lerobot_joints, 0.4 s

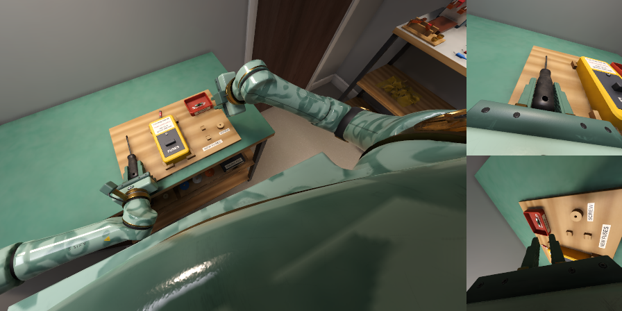R joints 36 39 -42 125 56 -91 -9, 494 -141 123, 60 28 -74, -78 4 -62, 20. L joints 54 46 -111 119 -5 -105 -33, 436 202 30, 95 4 -31, 5 -100 1, 33. Torso joints 324. Camera 125 -26 536, 37 -18 -91, -44 -90 0
{"right_j1.pos": 35.5, "right_j2.pos": 38.8, "right_j3.pos": -42.5, "right_j4.pos": 125.3, "right_j5.pos": 56.1, "right_j6.pos": -91.2, "right_j7.pos": -9.3, "right_grip.pos": 18, "left_j1.pos": 54.1, "left_j2.pos": 46.1, "left_j3.pos": -110.9, "left_j4.pos": 119.1, "left_j5.pos": -5.1, "left_j6.pos": -105.1, "left_j7.pos": -32.9, "left_grip.pos": 30, "t1.pos": 323.6}

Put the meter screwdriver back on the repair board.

{"right_j1.pos": 35.5, "right_j2.pos": 38.8, "right_j3.pos": -42.5, "right_j4.pos": 125.3, "right_j5.pos": 56.1, "right_j6.pos": -91.2, "right_j7.pos": -9.3, "right_grip.pos": 18, "left_j1.pos": 54.2, "left_j2.pos": 46.2, "left_j3.pos": -110.9, "left_j4.pos": 119.2, "left_j5.pos": -5.1, "left_j6.pos": -105.0, "left_j7.pos": -32.9, "left_grip.pos": 45, "t1.pos": 323.6}
